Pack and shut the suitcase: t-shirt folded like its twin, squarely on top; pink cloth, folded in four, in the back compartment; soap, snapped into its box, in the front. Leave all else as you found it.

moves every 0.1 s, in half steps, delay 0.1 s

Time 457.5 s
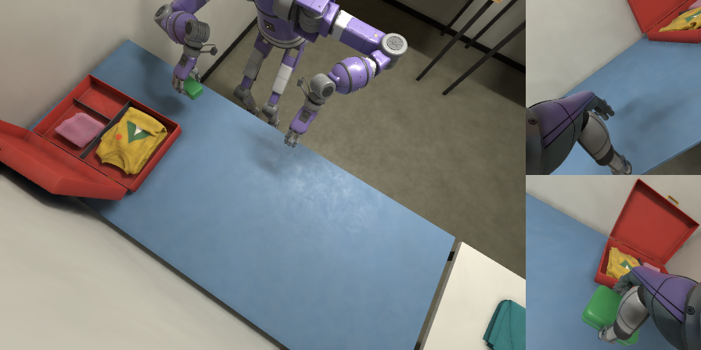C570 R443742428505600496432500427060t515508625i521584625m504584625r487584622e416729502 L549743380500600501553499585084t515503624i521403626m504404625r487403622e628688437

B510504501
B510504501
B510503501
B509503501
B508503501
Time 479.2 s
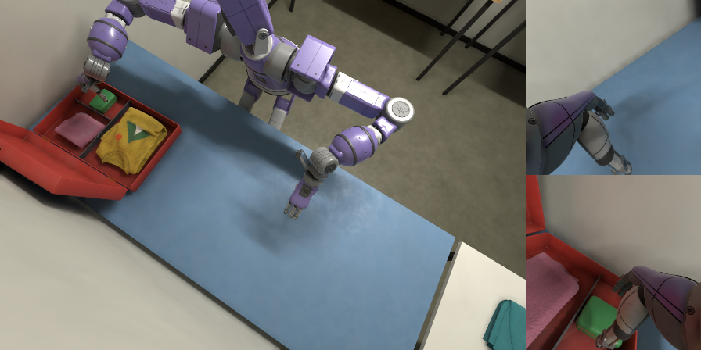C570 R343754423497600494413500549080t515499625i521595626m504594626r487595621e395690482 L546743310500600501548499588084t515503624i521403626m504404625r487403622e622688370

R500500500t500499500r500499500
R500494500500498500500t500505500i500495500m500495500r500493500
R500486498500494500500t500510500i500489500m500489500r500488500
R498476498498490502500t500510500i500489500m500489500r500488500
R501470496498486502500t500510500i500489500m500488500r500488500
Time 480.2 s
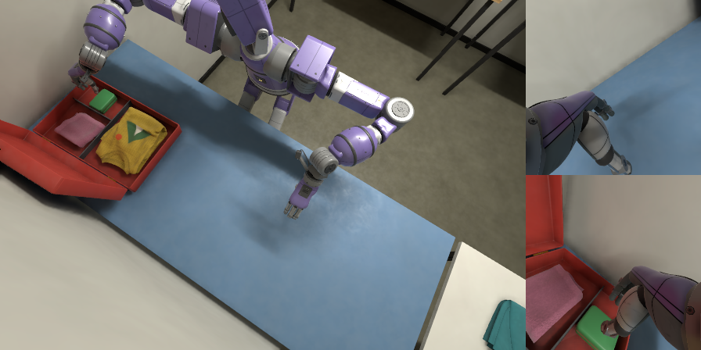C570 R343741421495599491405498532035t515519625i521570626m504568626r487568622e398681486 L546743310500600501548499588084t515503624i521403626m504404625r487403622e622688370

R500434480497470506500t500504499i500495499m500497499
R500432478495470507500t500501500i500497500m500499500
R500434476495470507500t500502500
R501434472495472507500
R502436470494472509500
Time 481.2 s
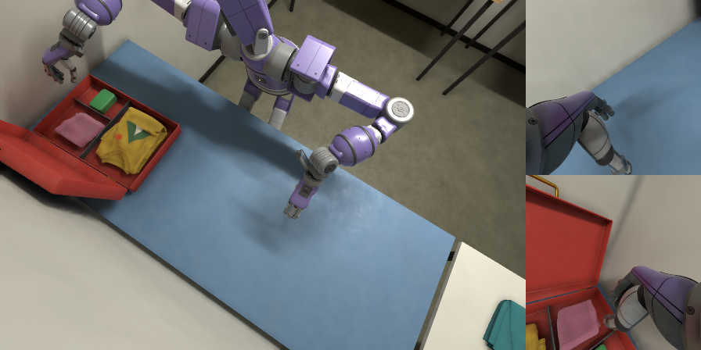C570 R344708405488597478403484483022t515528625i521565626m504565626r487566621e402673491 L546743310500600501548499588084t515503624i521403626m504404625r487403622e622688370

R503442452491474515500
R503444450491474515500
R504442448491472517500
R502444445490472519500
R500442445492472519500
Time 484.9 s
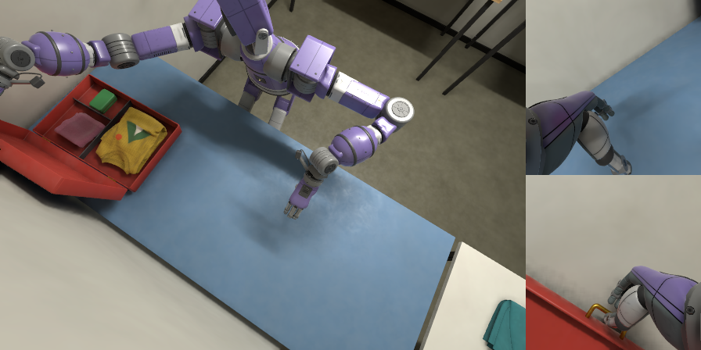C570 R331670332468577444462436434017t515531625i521563626m504562625r487563621e395689421 L546743310500600501548499588084t515503624i521403626m504404625r487403622e622688370

R497510493
R495510493
R495510495
R495508495
R495508495
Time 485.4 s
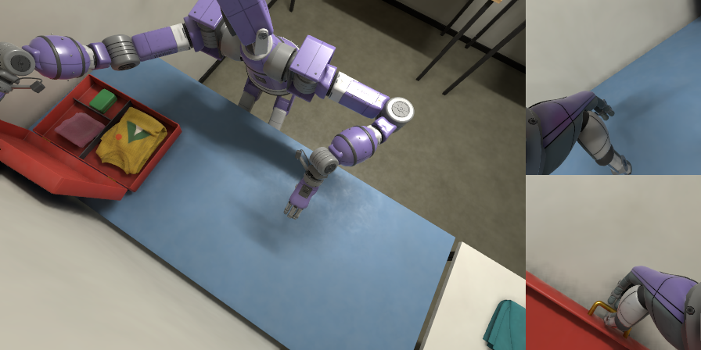C570 R330672330468576444462436434017t515531625i521563626m504562625r487563621e396690420 L546743310500600501548499588084t515503624i521403626m504404625r487403622e622688370

hold
hold
hold
R500502500t500505500i500494500m500496500r500496500
R500502498t500506500r500495500
R498504498t500506500i500494500m500495501r500495500
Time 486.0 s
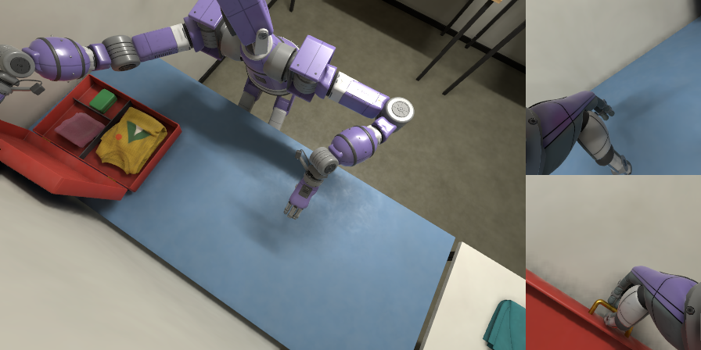C570 R329673329468576444462436434015t515531625i521562626m504562625r487563621e396689419 L546743310500600501548499588084t515503624i521403626m504404625r487403622e622688370

R498502498500498500500t500506499i500493499m500495500r500495500
Rt500505500i500493500m500495500r500495500
Rt500503500i500498500m500494500r501500500
Rt501506498i500495498m500498499r500498499
Rt502518492i499488494m501495497r500497499
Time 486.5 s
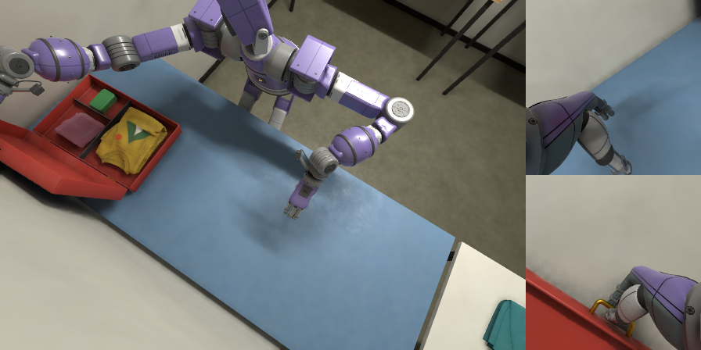C570 R329674329469576444463436433004t515537625i521556627m504556626r487557622e396689419 L546743310500600501548499588084t515503624i521403626m504404625r487403622e622688370

Rt504529486i499483491m501493495r500496498
Rt504530485i499482490r501496499
Rt503529486m500492496r501495498
R502494500t503527487i499484493m500495498
hold
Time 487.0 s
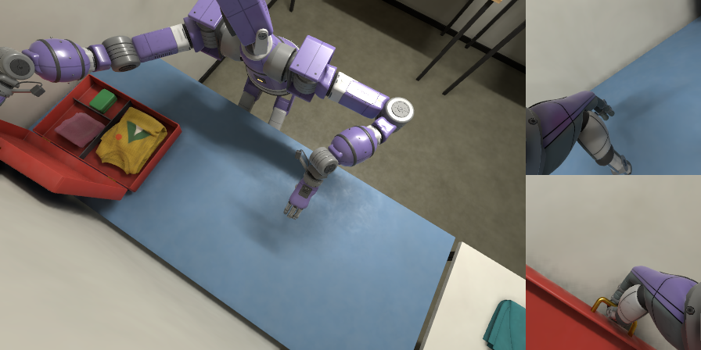C570 R329675329469577444463436433000t515542623i517551624m504551623r488554621e396690419 L546743310500600501548499588084t515503624i521403626m504404625r487403622e622688370

hold
R507490507
R512488514498502500500
R516486523
R521484528m500498499
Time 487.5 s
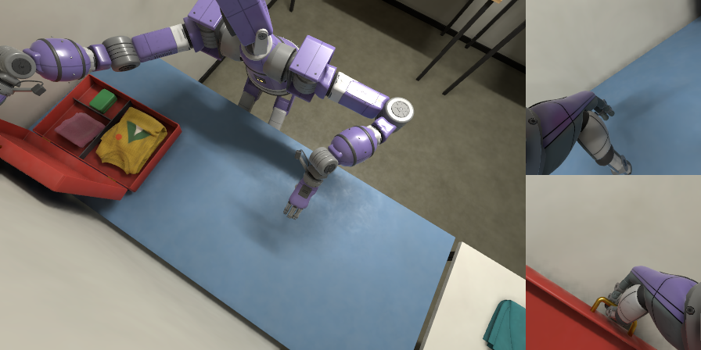C570 R329675330469577444462436434000t516542623i523551625m504550623r488553621e396691420 L546743309500600501548499588084t515503624i521403626m504404625r487403622e622688370

R524484537
R528482544
R532484555e483516560
R537480562
R538482566
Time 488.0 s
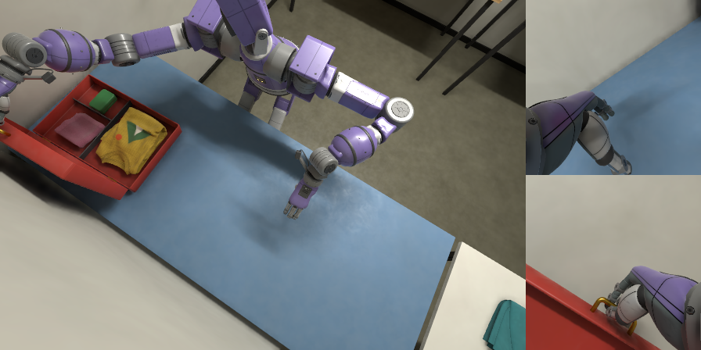C570 R335672340468576444462435434000t516542623i523550624m504550623r488553621e392697431 L546743309500600501548499588084t515503624i521403626m504404625r487403622e622688370

R538486566
R539492564m501499500r500497499
R537496564
R537500566
R538504568m500496497r501496498
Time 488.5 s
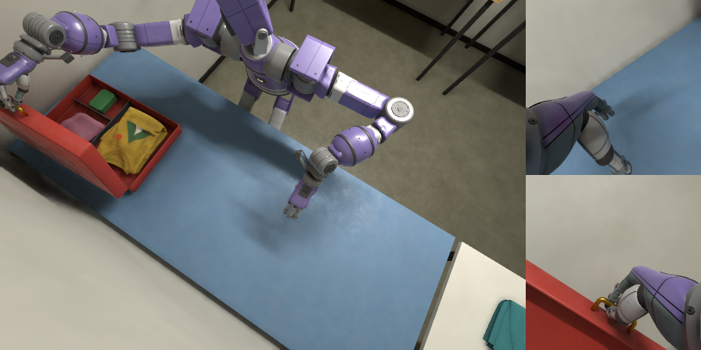C570 R344671355468576443462435434000t516542623i523550624m505550624r488553621e390701449 L546743309500600501548499588084t515503624i521403626m504404625r487403622e622688370

R537506566
R535508564e513466602
R529508554r500497499e520440610
R523502541500500502500e531394607
R522502533e545362598
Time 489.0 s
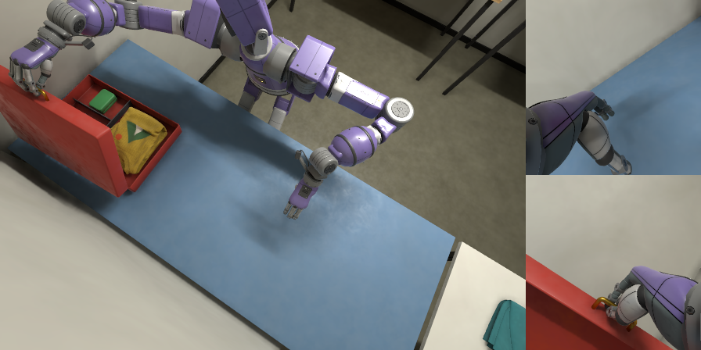C570 R352675370468576443462435434000t516542623i524550624m504549623r488553620e393695474 L546743309500600501548499588084t515503624i521403626m504404625r487403622e622688370

R524504537
R528512548i496485492r501496498
R530518558498500500500
R533522563t504526487
R531526563498500500500t505526487i498486493r500497499
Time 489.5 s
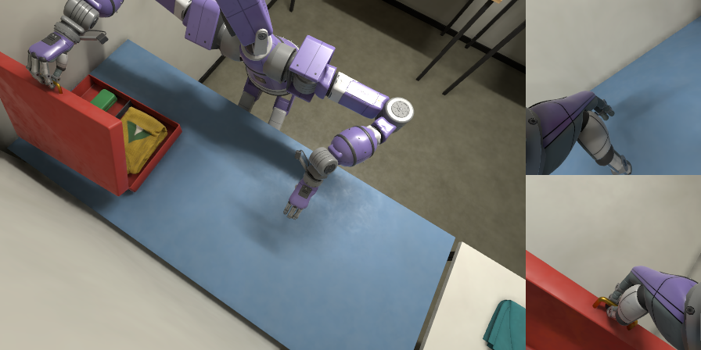C570 R358679380468575443463434434000t515543623i521550624m504549623r488552620e405669494 L546743309500600501548499588084t515503624i521403626m504404625r487403622e622688370

R530528558
R529528554498502500500
R524522543
R520520536500500502500r501497499
R513516529r501496498
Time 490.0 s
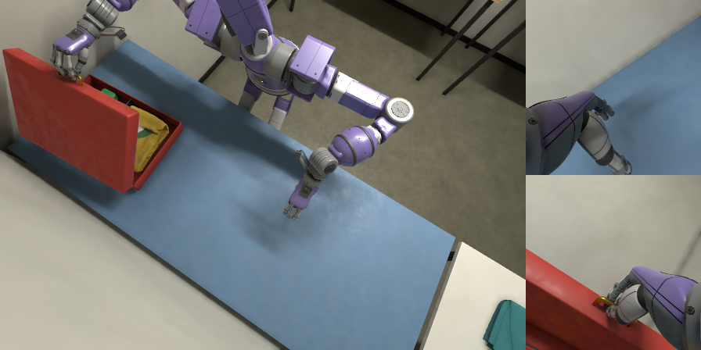C570 R366686393468574441463433436000t516543623i525549624m504549622r488552621e416669507 L546743309500600501548499588084t515503624i521403626m504404625r487403622e622688370

R508512522
hold
R501500506i494486493m500497499
R499498504500502500500
hold
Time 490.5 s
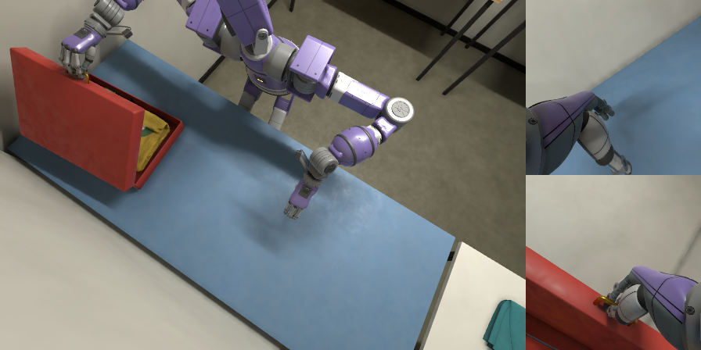C570 R368689397467574441464432436000t516543623i525549624m504549622r488552620e420670510 L546743309500600501548499588084t515503624i521403626m504404625r487403622e622688370

Rt505525488i496484492
hold
R500502508i497483491
R503508515t506524488m501496498
R507514520t504525487r500497498
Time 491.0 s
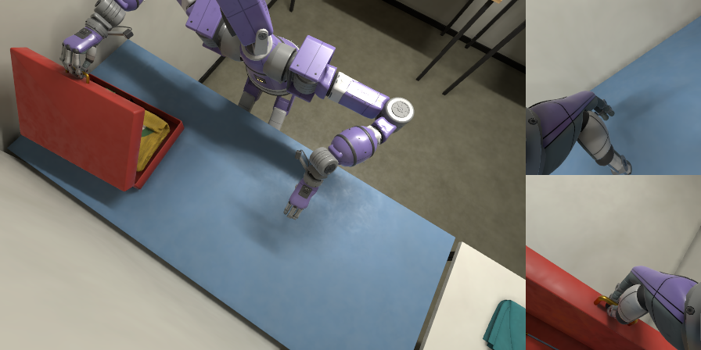C570 R368690397467573441464432436000t515544623i521550624m504549623r488552621e420671511 L546743309500600501548499588084t515503624i521403626m504404625r487403622e622688370

R508518524500500502500i498483492
R511526528r500497499
R512532533
R514536535500500500500i497482491
R516540535500498500500
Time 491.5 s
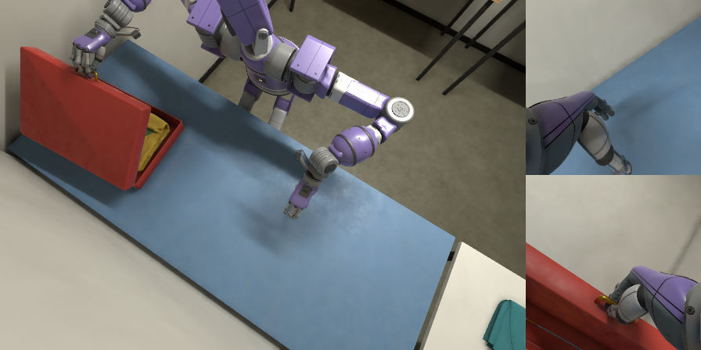C570 R371696404467573440464431437000t515544623i523550625m505549623r488552620e425675515 L546743310500600501548499588084t515503624i521403626m504404625r487403622e622688370

R516542535500498502500r501497499
R514544535
R514544535500498500500
R512546535500498500500
R512548533500500502500
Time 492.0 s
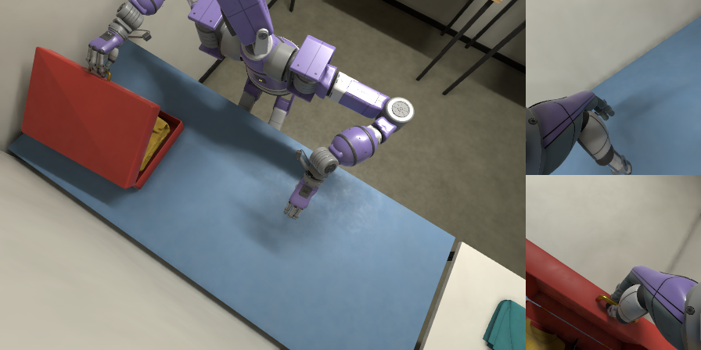C570 R376706412467571438466430437000t514545622i521551625m505549623r488551620e434682522 L546743310500600501548499588084t515503624i521403626m504404625r487403622e622688370

R511548530498500502500r500499500
R511550530
R509550528500500502500
R509552526500500502500
R509552526498500502500
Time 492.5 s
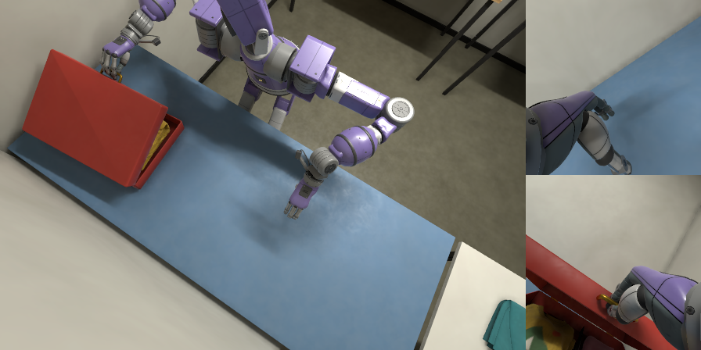C570 R380718419466569436468428439000t514545622i521551625m505549623r488550621e442690525 L546743310500600501548499588084t515503624i521403626m504404625r487403622e622688370

R508554524i499481490
R506554521498500502500
R507552520498500502500r500499499
R505548517498500502500
R506544513
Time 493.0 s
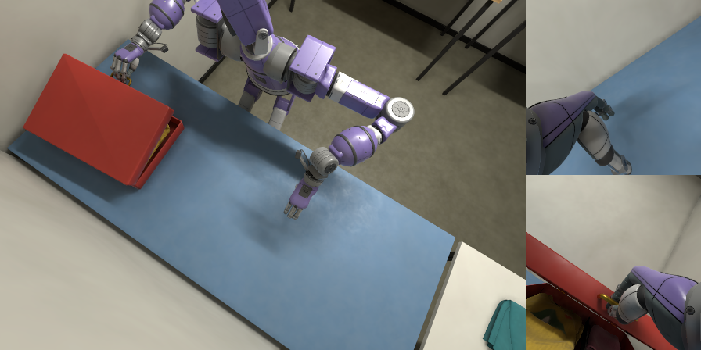C570 R382731424465566434469425441000t514545622i520551625m505549623r488550620e449699527 L546743310500600501548499588084t515503624i521403626m504404625r487403622e622688370

R504540511500500500500
R502532509500500500500
R500526508
R499524504500500502500
R500518502
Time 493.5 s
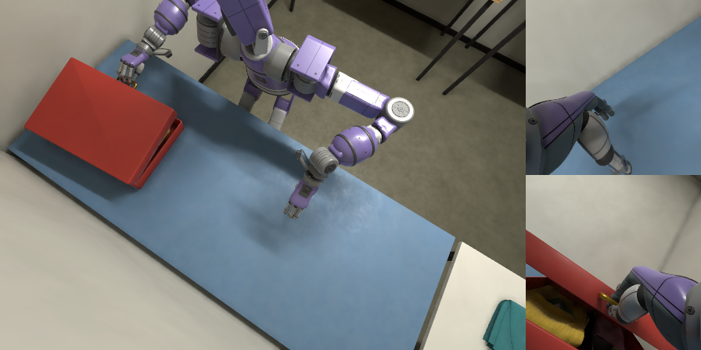C570 R383740426465565433470424442000t514545622i520551625m505549623r488549620e451704527 L546743310500600501548499588084t515503624i521403626m504404625r487403622e622688370

R500508502i499484493
hold
R500500500
hold
hold
R502504500
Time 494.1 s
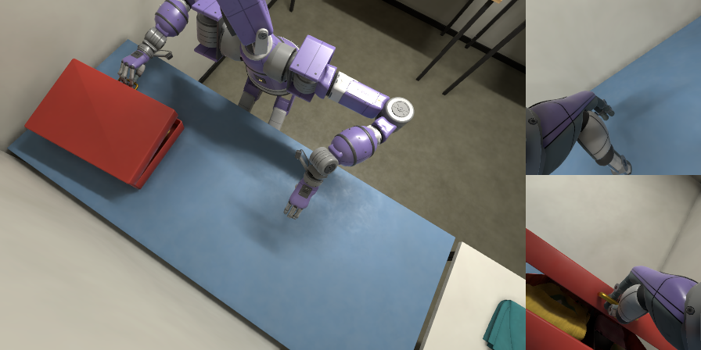C570 R383742427464565433470424442000t515546622i524549625m505549623r488549620e451706526 L546743310500600501548499588084t515503624i521403626m504404625r487403622e622688370

R502508500
R504510503
R504510503
R502512500
R502510500i495485492
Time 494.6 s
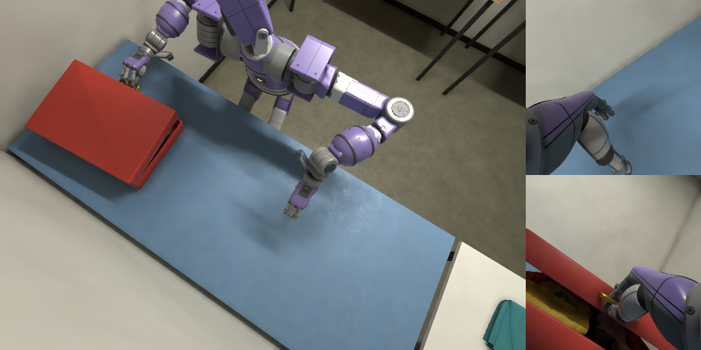C570 R383744427464565433470424442000t515546622i524549625m505549623r488549620e452707526 L546743310500600501548499588084t515503624i521403626m504404625r487403622e622688370

R502510502t504524488
R502512502
R502512502
R500510502
R500510502
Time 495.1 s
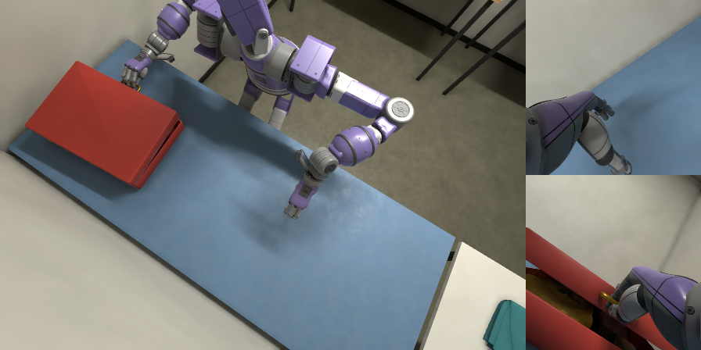C570 R384747428464565433470424442000t514547622i521551625m505550623r488549620e452708526 L546743310500600501548499588084t515503624i521403626m504404625r487403622e622688370

R500512500
R500512500
R500512500
R500512500
R500512500
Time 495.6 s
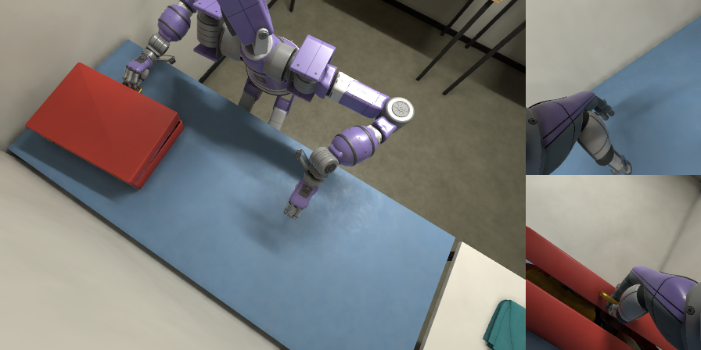C570 R384750428464565433470424442000t514547622i521551625m505550623r488549620e452710525 L546743310500600501548499588084t515503624i521403626m504404625r487403622e622688370

R500512500
R500512500
R500512500
R500510500e491500496
R500510500e490496498
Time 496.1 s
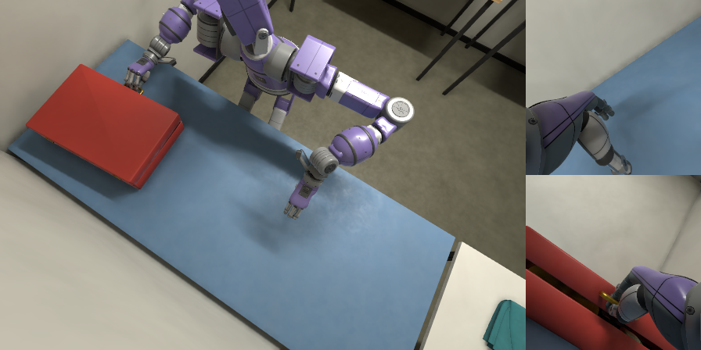C570 R384753429464565433470424442000t514546622i521551625m505550623r488549620e452712525 L546743310500600501548499588084t515503624i521403626m504404625r487403622e622688370

R500510500e492498499
R498512500e492500499
R498512498e488498498
R500512498e490498498
R500512498m500496498e490498498
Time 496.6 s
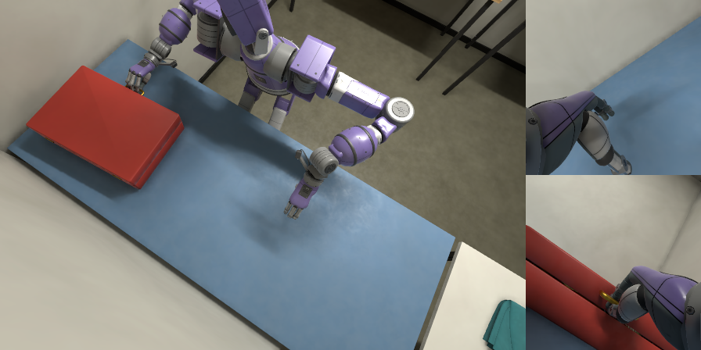C570 R384756429464565433470424442000t514546622i521551625m505549623r488549620e451711525 L546743310500600501548499588084t515503624i521403626m504404625r487403622e622688370

R498512498e488498498
R498512500i498482491e490498498
R498510500i498483492m500495498e492498499
R498508500500500498500
Rt504522488
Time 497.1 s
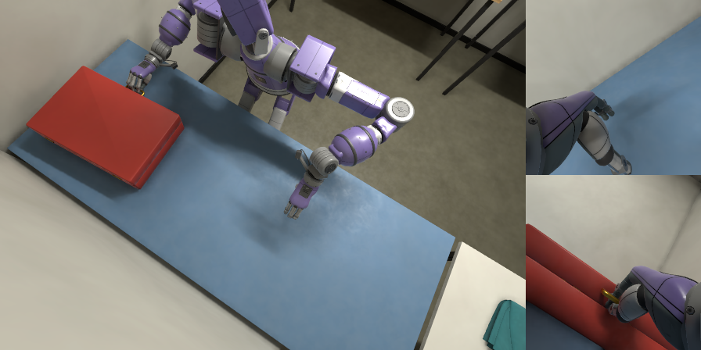C570 R384758429464564433470424443000t515548622i523552625m504549623r488549620e449711524 L547743310500600501548499588084t515503624i521403626m504404625r487403622e622688370

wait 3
R500500500500500500500
hold
Rt504521488i497483492
Rt503521488i497484493m500496498
Rt503520488
R498502500t504515491i504487495m500498499r500501501
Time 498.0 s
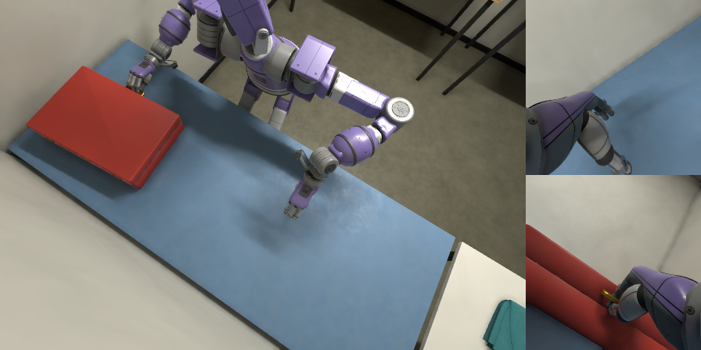C570 R384758429464564432470424443000t513547622i517553625m504549624r488549620e449711524 L547743310500600501548499588084t515503624i521403626m504404625r487403622e622688370

R496506499t503506495i505492497m500501500r499502501
R498508500t502497500i504498500m499503502r499503501e492498499
R500510500t499493501i499501501m499505503r499502501e488496498
R500512500e488496498
R500516500e490498498
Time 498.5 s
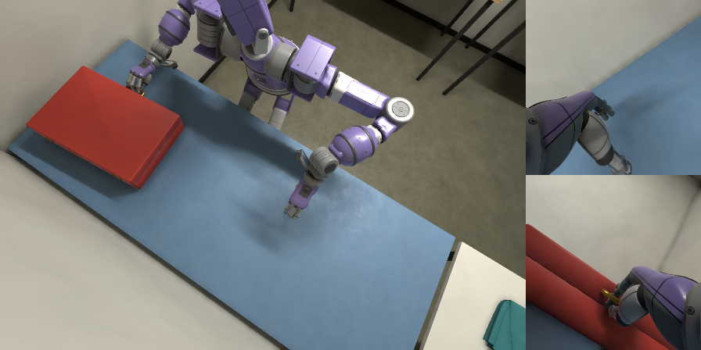C570 R384758429464564432470423443000t514545621i522552626m503549624r487552621e448710524 L547743310500600501548499588084t515503624i521403626m504404625r487403622e622688370

R498500500e504502501
Re506508499
Ri500499500m500503501
hold
Rt500501500
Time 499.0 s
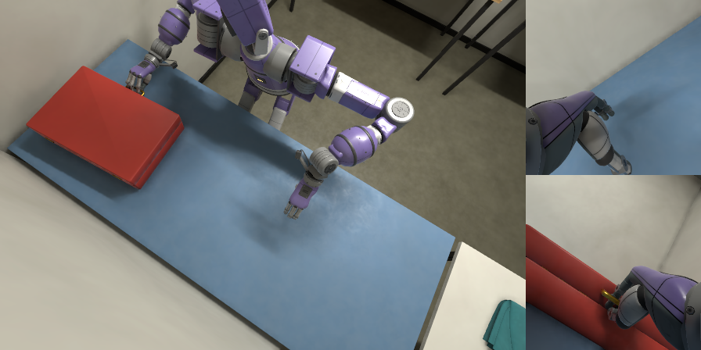C570 R384758429465565433469424442000t514541621i522551626m503549624r487552621e448709525 L547743310500600501548499588084t515503624i521403626m504404625r487403622e622688370

hold
Rt499500501m499504502
R500500500t499496502i500504501m499507502r500504500e494496499
R500498502t499491502i501512502m500510502r500508500e492490500
Rt499489501i501513501m500510501r500509500e491486502
R500494502i500514501m500512501
R500494500t501496501i499510500m500513502
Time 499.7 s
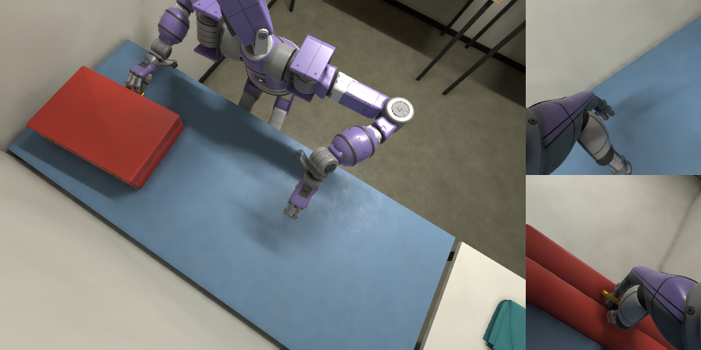C570 R384758429464565433469424443005t513534623i522556626m504553624r487559621e447708525 L546743310500600501548499588084t515503624i521403626m504404625r487403622e622688370

R500496498i499508499m500512502e490488500
R500496498t501501501m501511503r500501500e488486500
Rt501501500i499504500m501510503e490488500
Rm501510503
Ri499500501
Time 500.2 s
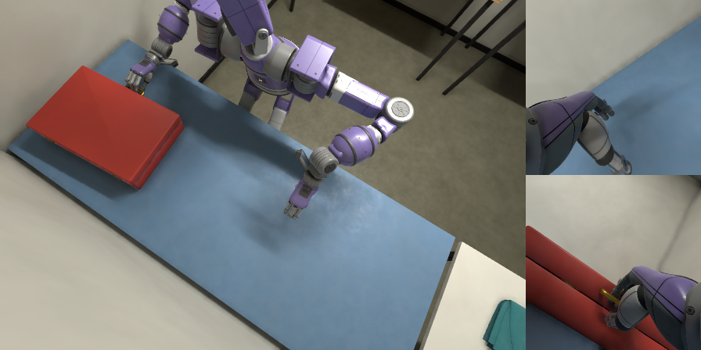C570 R385757430464564433470424443017t513531624i521565624m504560624r487562621e446705525 L546743310500600501548499588084t515503624i521403626m504404625r487403622e622688370

Rt501501500
Ri500499501m500509503
R499498496i500499500
R502500500i501498500
R504498503m500509503e494486501
R504494503e490480500
R502488502i500499500e490478500
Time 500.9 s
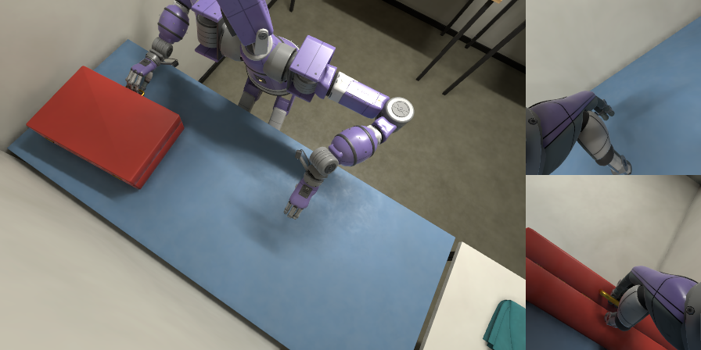C570 R385757431464564432470423443017t515532624i521563625m505565626r487563621e445704525 L546743310500600501548499588084t515503624i521403626m504404625r487403622e622688370

R502484500m499503501e494480501
R502484502m499501500e493480503
R505486507m499499500e496474501
R506486511m500496499e498472502
R509484516m500495498e500466502
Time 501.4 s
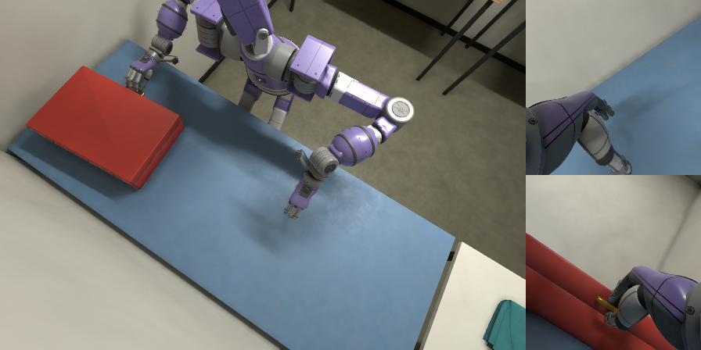C570 R386753432464564432470424443018t515532624i521562625m504568627r487563621e444698526 L546743310500600501548499588084t515503624i521403626m504404625r487403622e622688370

R509478516m500495498e502462502
R508466514e504452503
R504464509e500454500
R503478505e500470500
hold
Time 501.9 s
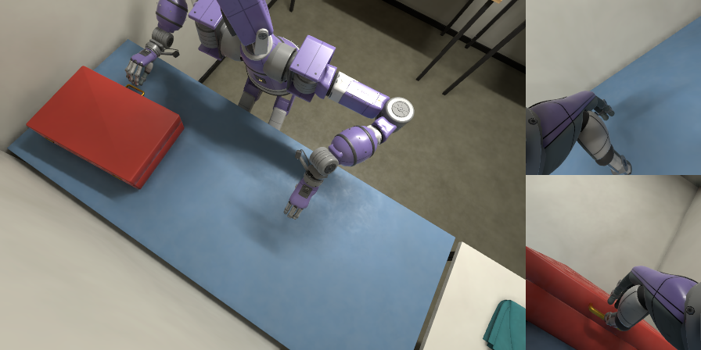C570 R388747435464565433470424443015t515532624i521562625m504562625r487563621e444687526 L546743310500600501548499588084t515503624i521403626m504404625r487403622e622688370

hold
R498494498502500498500i500499500m500499500r500499500
R497490495507500497500t500504500i500495500m500495500r500495500e489476494
R495484493509500496500e489464494
R494478489514500492500t500504500i500495500m500495500r500495500e491458492
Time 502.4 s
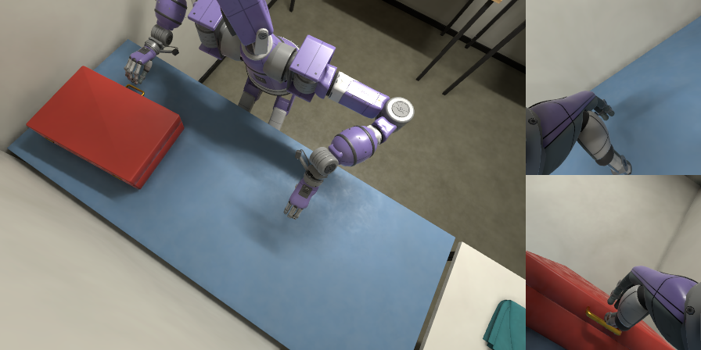C570 R388745435465566434469425441013t515533624i521560625m504561625r487561621e444684526 L546743310500600501548499588084t515503624i521403626m504404625r487403622e622688370

R492474486516500491500i500498500m501500500e495460493 L500500500
R491476484518500491500t501511497i500493498m501497499
R489478482518500489500t500501500i500499500m500499500
R492484480520500490500t501508497i500495498m500497499
R490490480523500488500t500497502i500502501m500500501
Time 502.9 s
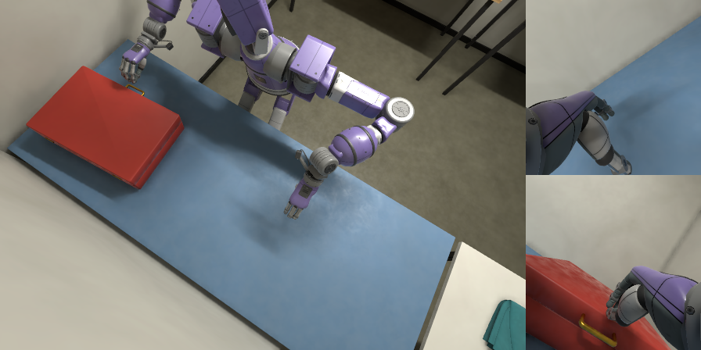C570 R386740432471578444464437431000t515541623i521553625m504555625r487557621e442674524 L546743310500600501548499588084t515503624i521403626m504404625r487403622e622688370

R490494478523498488500t500497501
R488498477525500486500m500501501
R488500477525500488500i500501500
R488498475523500488500e468506486
R486500475522500490500e463504483
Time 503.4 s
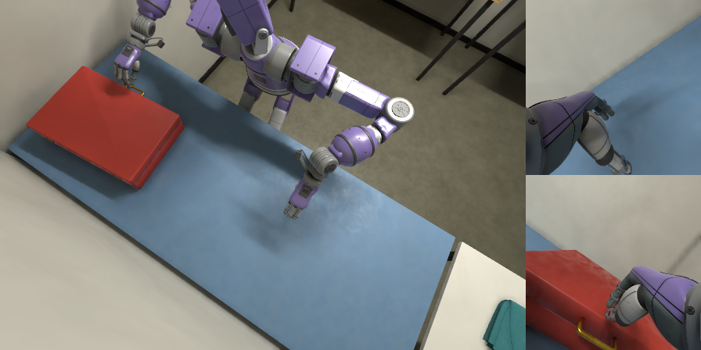C570 R383739427480590462458457420002t515538624i521555626m504556626r487556621e436672521 L546743310500600501548499588084t515503624i521403626m504404625r487403622e622688370

R486502475518500491500
R486506477513500494500
R490512480507500495500
R491516482504500499500
R492518486
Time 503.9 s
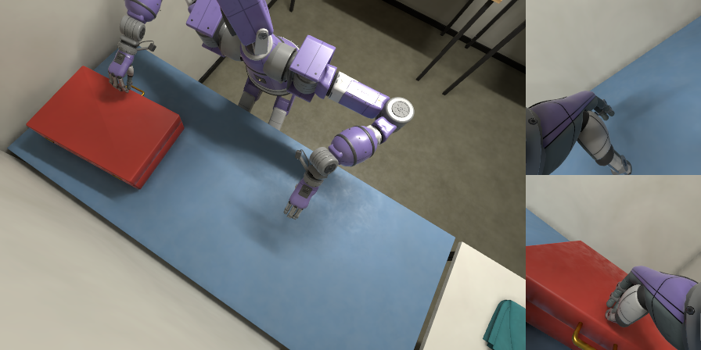C570 R381740421488596475456472415003t515538624i521556625m504556626r487556621e427673516 L546743310500600501548499588084t515503624i521403626m504404625r487403622e622688370

R496516491
hold
R498504498
hold
R500500500
